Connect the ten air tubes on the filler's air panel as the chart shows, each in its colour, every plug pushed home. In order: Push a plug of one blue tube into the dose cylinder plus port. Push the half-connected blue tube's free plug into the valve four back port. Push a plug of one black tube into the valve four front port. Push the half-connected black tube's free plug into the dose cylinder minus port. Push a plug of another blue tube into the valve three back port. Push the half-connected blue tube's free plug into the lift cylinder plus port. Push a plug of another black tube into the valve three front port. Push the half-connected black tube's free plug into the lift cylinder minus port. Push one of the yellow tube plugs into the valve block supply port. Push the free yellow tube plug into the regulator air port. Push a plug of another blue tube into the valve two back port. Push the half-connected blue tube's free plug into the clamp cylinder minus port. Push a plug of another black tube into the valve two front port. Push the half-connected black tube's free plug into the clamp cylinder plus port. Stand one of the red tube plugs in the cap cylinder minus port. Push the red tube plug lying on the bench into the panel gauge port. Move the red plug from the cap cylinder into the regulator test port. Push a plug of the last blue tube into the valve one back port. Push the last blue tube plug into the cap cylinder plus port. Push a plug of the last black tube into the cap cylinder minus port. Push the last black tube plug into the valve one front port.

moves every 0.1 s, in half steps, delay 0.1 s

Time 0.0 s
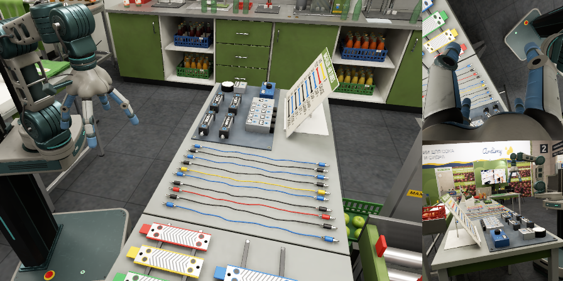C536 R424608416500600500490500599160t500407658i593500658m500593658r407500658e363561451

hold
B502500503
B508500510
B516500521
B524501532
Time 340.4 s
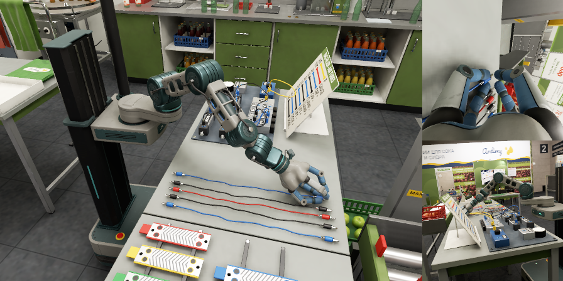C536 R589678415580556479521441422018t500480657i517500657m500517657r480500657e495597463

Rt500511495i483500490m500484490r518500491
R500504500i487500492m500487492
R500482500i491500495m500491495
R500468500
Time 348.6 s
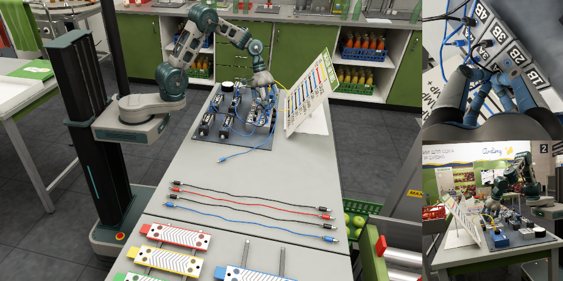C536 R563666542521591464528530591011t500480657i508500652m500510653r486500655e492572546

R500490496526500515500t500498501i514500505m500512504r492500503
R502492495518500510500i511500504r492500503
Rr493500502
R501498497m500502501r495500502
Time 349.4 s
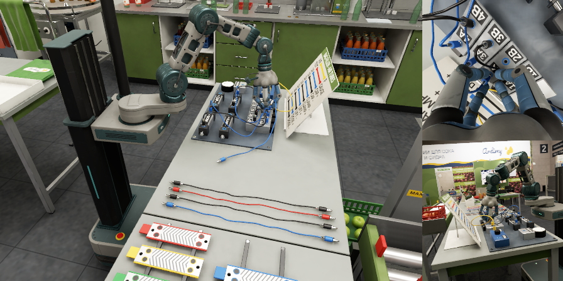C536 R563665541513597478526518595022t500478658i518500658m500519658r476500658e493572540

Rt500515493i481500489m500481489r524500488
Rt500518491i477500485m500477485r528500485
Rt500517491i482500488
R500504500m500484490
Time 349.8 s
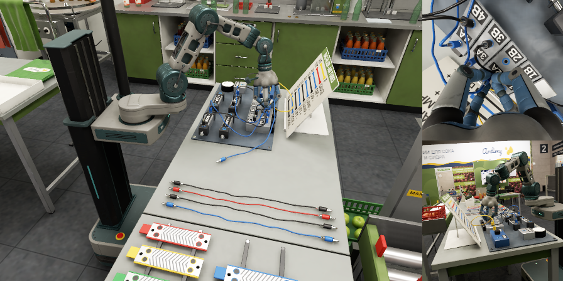C536 R563665541513597478526518595009t500481656i509500653m500509653r481500657e493572540

R500508500i484500490m500484490r526500485
R499512498t500518490i483500488m500482488r528500483
R499516498t500520489i480500486m500479486r530500481
R499518498t500521488i477500483m500477483r533500478
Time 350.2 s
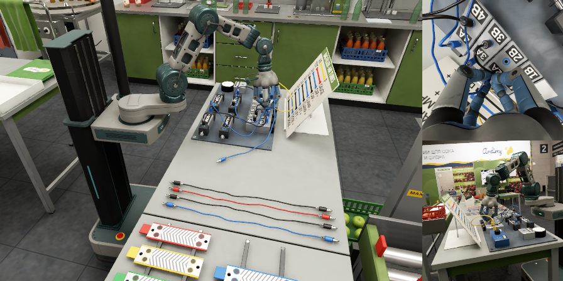C536 R563666541513597478526518595008t500482656i509500653m500509653r481500657e493572540

R500520500
R500522500
R499520498
hold
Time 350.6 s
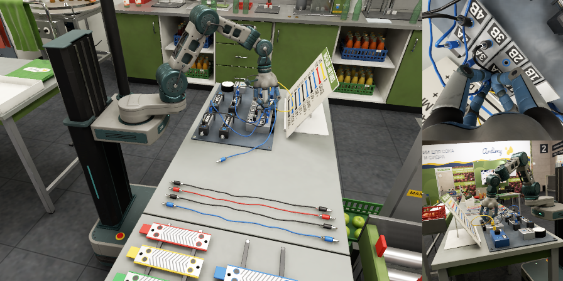C536 R563667541514596477527519595008t500482656i509500653m500509653r482500656e493572540

hold
hold
R500510500t500517491i483500488m500482488r527500483
R500504500t500516492i485500490m500485490r525500485
Rt500511495i491500495m500491495r518500490
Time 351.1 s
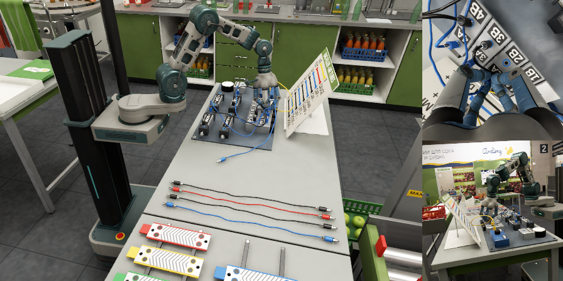C536 R563667541514596477526519595008t500482656i509500653m500509653r482500656e493572540

Rt500502499i504500501m500504501r505500497
Rt500495501i514500504m500513504r496500500
Rt500495501i514500504m500513504r495500501
Rt500495501i513500504r495500501
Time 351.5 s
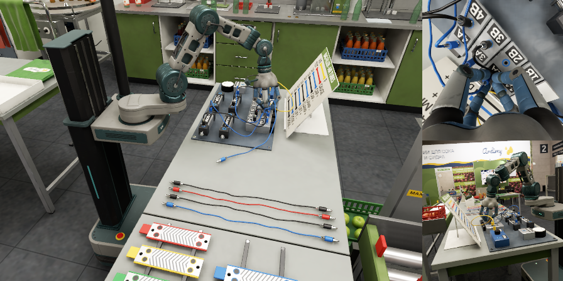C536 R563667541513597478526519595018t500479657i516500655m500516655r479500656e493572540

R499498498t500493501i514500503m500509502r492500501
R500478500503500501500t500495501i515500503m500511502r495500501
R500452500t500495500i516500502m500513501r494500500
R497420497505500502500t500489500i516500500m500515500r488500500
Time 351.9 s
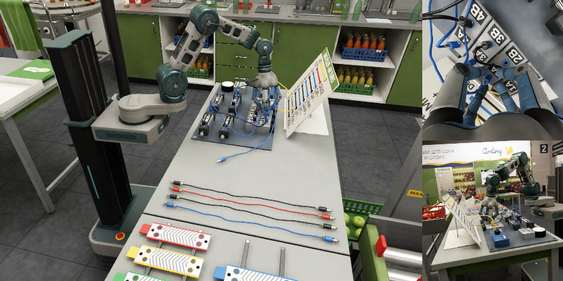C536 R563664541512597479526518595036t500472658i530500658m500527658r472500658e492571539

R490398498507500506500t500495500i503500500m500505500r495500500
R482388490509500505500t500491500i504500499m500507500r491500500
R474386485510500507500m500504500
R457396469512500508500
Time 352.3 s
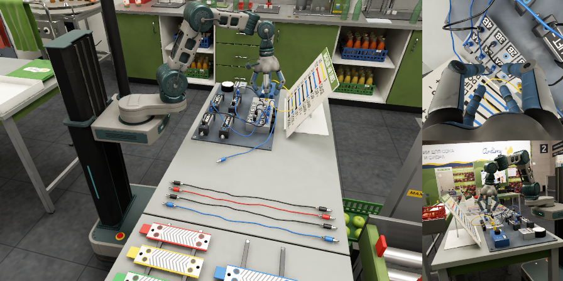C536 R561642540510598484525513596055t500463658i538500658m500537658r464500658e485567536

R445414457513506509500i501500500
R447444449512528508500
R456472456510552507500
R462490460509564505500
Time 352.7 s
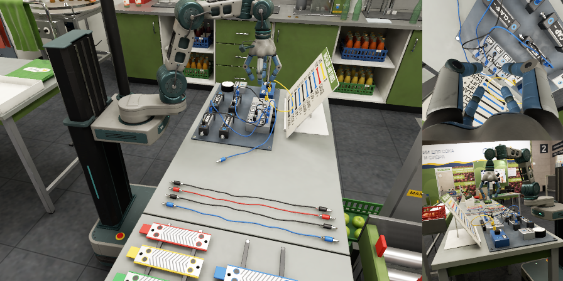C536 R550626531504600492538506592061t500460658i540500657m500540658r460500658e478564529

R466496463508568503500
R467500460507568501500e462492480
R469502461509568500500e463492486
R471502465509568500500
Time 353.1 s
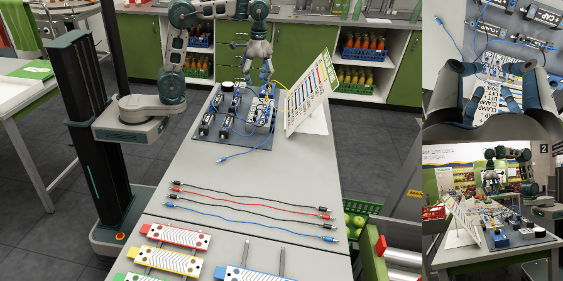C536 R543626523500600497577502563061t500460658i540500657m500540658r460500658e470562525

R470502463508568499500
R470506463509568496500
R471508465508568494500t500501500i499500500m500498500r502500500
R471508465506568495500m500499500r501500500
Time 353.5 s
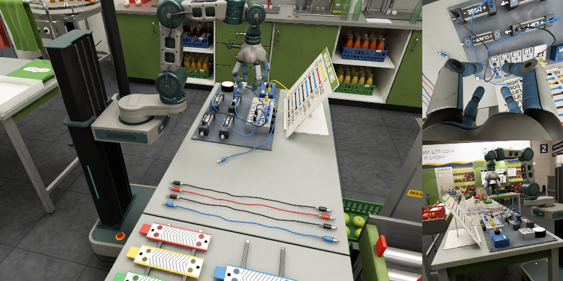C536 R537626515502600503598497518061t500460658i540500657m500540658r460500658e463561523

R474508466506566495500
R474510468506566493500t500501500i499500500r501500500
R474510466505568491500m500499500
R474510468505568491500t500505498i494500498m500493498r507500498
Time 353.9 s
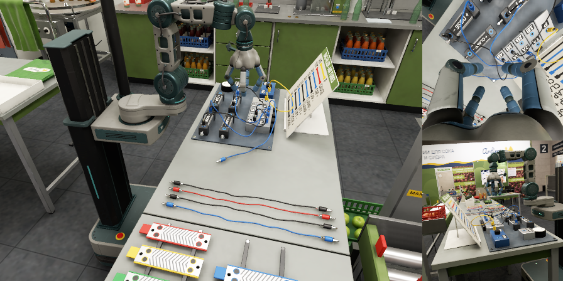C536 R531629508509599504594493468059t500461658i539500657m500539657r461500658e455561525

R474510468503566492500t500503500i497500500m500497500r502500500
R477512469500566491500t500506499i492500498m500492498r509500498
R476512471500566489500t500501501i499500501m500500501r500500501
R476512471498566490500t500505499i492500498m500492498r509500498
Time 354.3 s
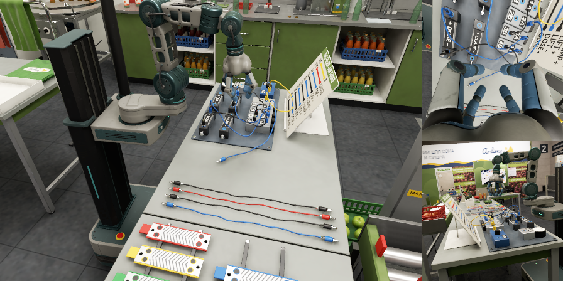C536 R527631501518598500567488426048t500466657i533500656m500533656r467500657e448562530

R477512473496566491500t500501501i500500501m500501501r499500501
R480514474494566492500t500504499i495500499m500495499r505500499
R480514474493566490500t500499500i503500501m500503501r498500501
R480514474491566491500t500503499i496500499m500495499r505500499
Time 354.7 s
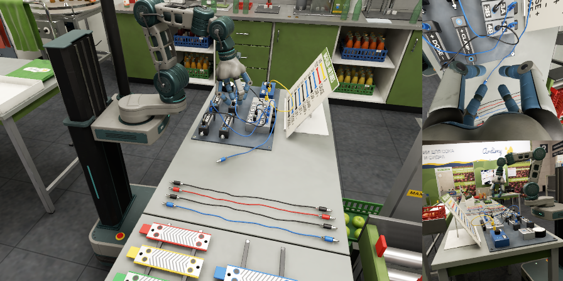C536 R522634495522597488522483404043t500469657i530500656m500530656r470500656e443563536

R480514476490566492500t500501501i500500501m500500501r499500501
R483516477489566494500t500504499i493500498m500493498r507500498
R484516479489566494500t500501501i500500501m500500501r499500501
R484516479487566495500t500504499i494500498m500493498r508500498
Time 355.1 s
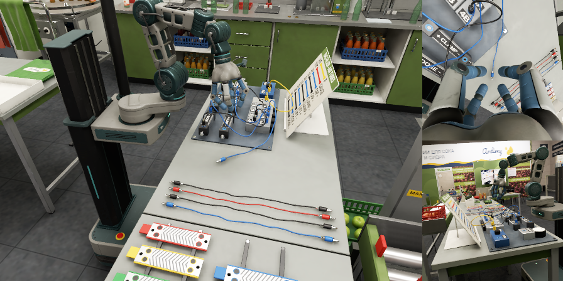C536 R518637489518594471473477407037t500471657i527500656m500527656r473500656e444562539

R485516481485566496500t500501501i501500502m500501502r498500502
R487518482484566498500t500504498i494500498m500494498r506500498
R487518482483566501500t500500501i502500502m500502502r497500502
R490520483484566503500m500502501r498500501
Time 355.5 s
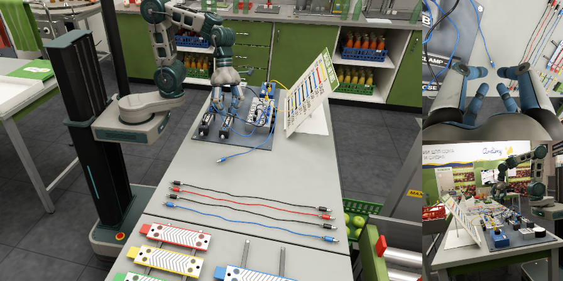C536 R514641484502590457431470434031t500474656i525500656m500524656r476500656e455561539

R491520484484566503500
R491522484483564506500
R492522486484564509500
R492522488485562511500
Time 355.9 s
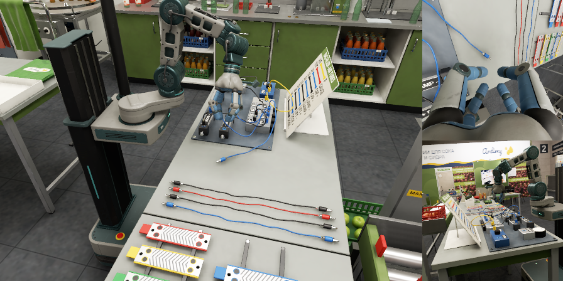C536 R511645480477584451410462478035t500473658i527500658m500527657r473500657e475564536

R493526490484558514500
R492538497478538519500
R491550504476518524500
R494552511479506522500
